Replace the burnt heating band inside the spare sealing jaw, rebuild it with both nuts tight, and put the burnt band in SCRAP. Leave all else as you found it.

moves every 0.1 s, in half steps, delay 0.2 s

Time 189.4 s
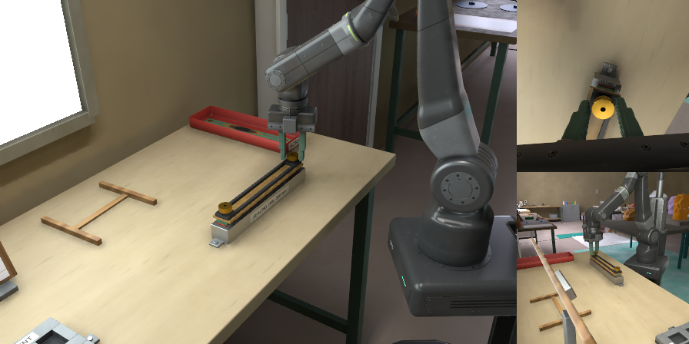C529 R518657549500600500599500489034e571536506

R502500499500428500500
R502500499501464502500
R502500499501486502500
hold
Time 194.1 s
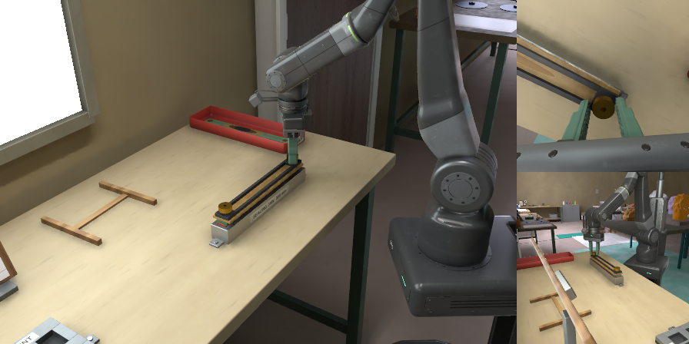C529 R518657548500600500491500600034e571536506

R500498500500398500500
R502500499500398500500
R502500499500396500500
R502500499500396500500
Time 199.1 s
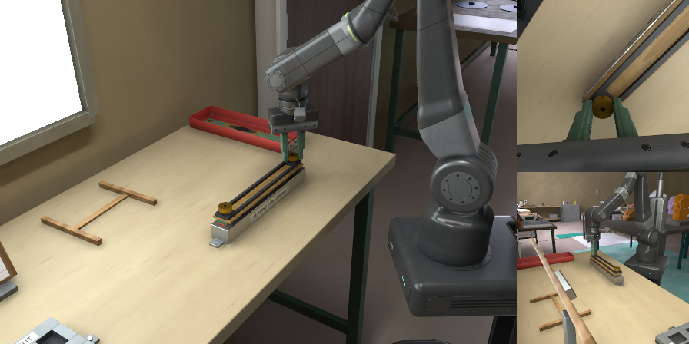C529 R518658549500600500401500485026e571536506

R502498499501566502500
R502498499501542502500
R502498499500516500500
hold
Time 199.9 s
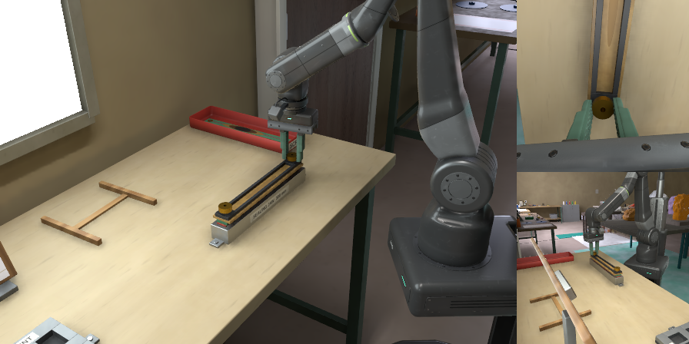C529 R518658549500600500409500541026e571536506

hold
hold
hold
R502498499500504500519
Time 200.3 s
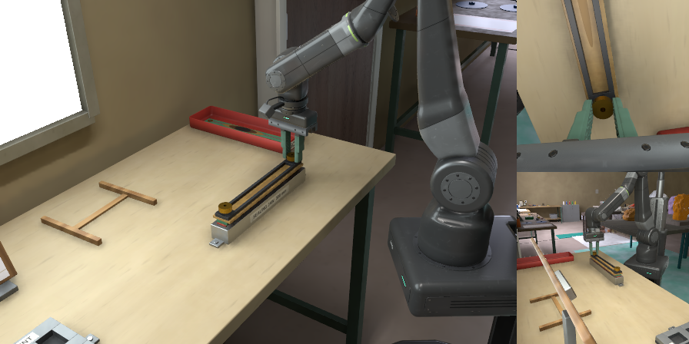C529 R518658549500600500424500565025e571536506

hold
hold
hold
hold
hold
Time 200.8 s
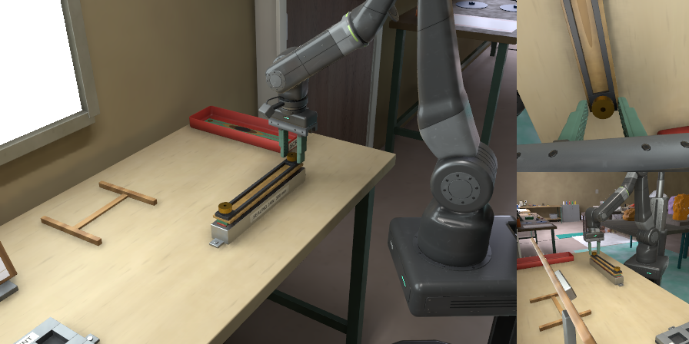C529 R518657549500600500425500566044e571536506

R502492499
R502478499
R500458500502500506536
R497436500507500515500
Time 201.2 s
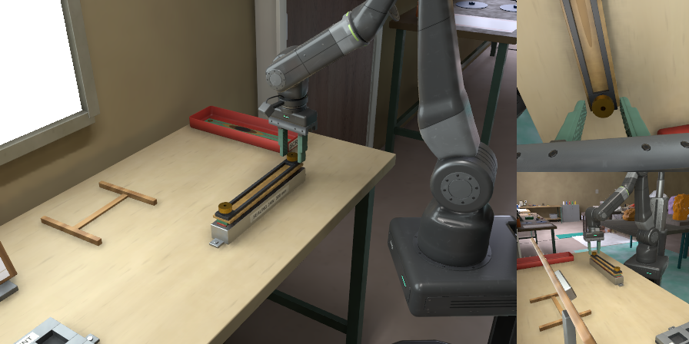C529 R518656549500600500425500566044e572536506

R496430501512500524500
R494444502515500530500
R493458504514500532500
R493464504516500534500
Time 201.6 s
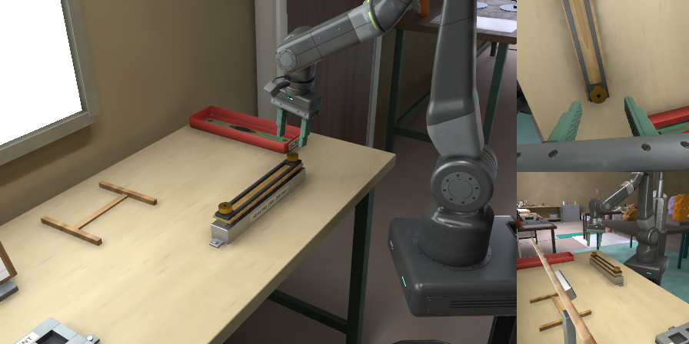C529 R517644549487599506426486566067e583533500

R493466504517500535500
R491466502517500535500
R493466501516500534500
R494466502516500534500
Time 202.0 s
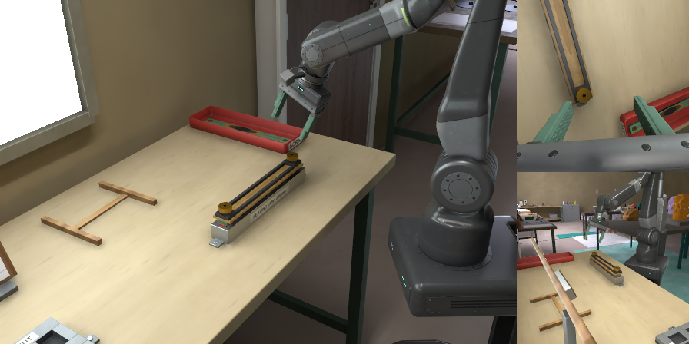C529 R515636550462591518433460562080e597531494

R494470502515500530500
R496476501511500522500
R497486500506500513500
R497494500502500506500
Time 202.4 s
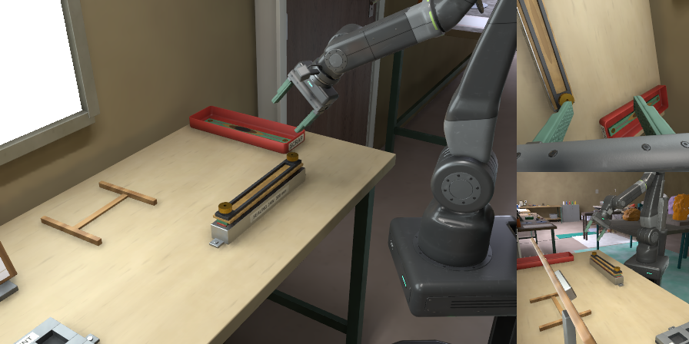C529 R514629550443577527445439557080e607531489

hold
R500500500
hold
hold
hold
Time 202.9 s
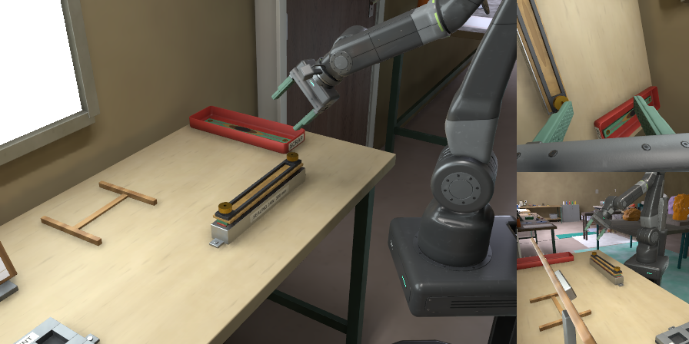C529 R514628551440574529447436556080e609531488

hold
R497502500
hold
hold
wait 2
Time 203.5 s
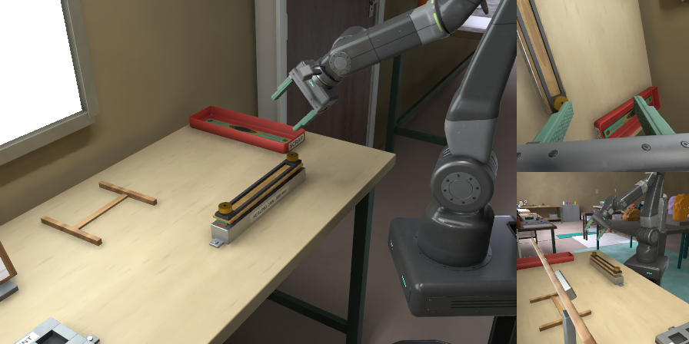C529 R513628551440574529447436556080e609531489

hold
hold
hold
hold
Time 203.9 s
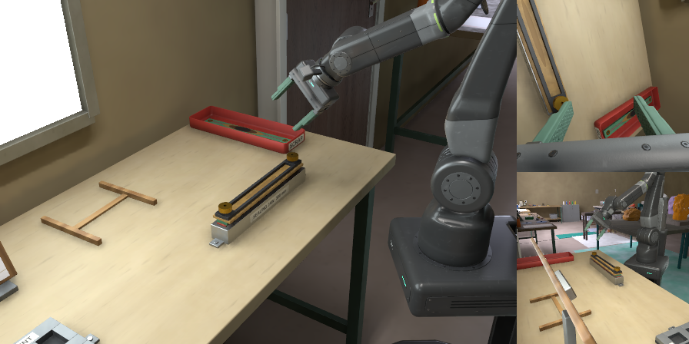C529 R513628551440574529447436556080e609531489

hold
hold
hold
hold
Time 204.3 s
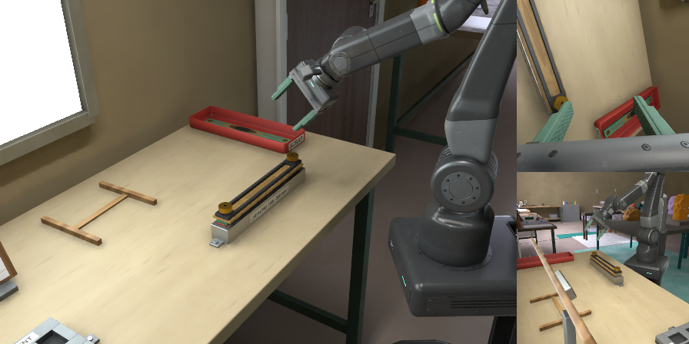C529 R513628551440574529447436556080e609531489

done
